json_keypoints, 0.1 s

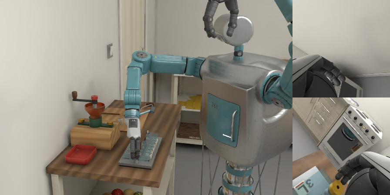R 531 -48 910, 0 0 -100, 46 89 0, 36, tips 15 21 124, 24 72 126, 6 73 125. L 451 300 1406, 0 0 -100, -100 0 0, 45, tips 15 -17 124, 21 -77 125, 4 -77 125. Base. Camera 985 899 1471, -45 -84 -30, -89 47 1
{"right": {"points": [531.1, -47.9, 1029.8, 518.2, -72.9, 909.8, 544.2, -23.2, 909.8], "thumb": [15.0, 21.3, 124.1], "index": [23.6, 72.1, 125.5], "middle": [5.9, 72.6, 125.5]}, "left": {"points": [451.1, 300.2, 1526.0, 418.9, 300.1, 1406.0, 483.4, 300.2, 1406.1], "thumb": [15.2, -17.2, 124.1], "index": [21.0, -76.6, 125.4], "middle": [4.2, -77.0, 125.1]}, "base": [0.0, 0.0, 0.000]}

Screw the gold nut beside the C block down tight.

{"right": {"points": [531.4, -47.3, 1029.3, 526.6, -74.9, 909.4, 535.9, -19.8, 909.3], "thumb": [14.5, 21.5, 124.2], "index": [23.6, 71.8, 125.3], "middle": [5.8, 72.3, 125.0]}, "left": {"points": [451.1, 300.3, 1526.0, 418.8, 300.2, 1406.0, 483.5, 300.3, 1406.0], "thumb": [15.4, -17.1, 124.1], "index": [21.0, -76.4, 125.2], "middle": [4.2, -77.4, 124.9]}, "base": [0.1, 0.2, 0.000]}
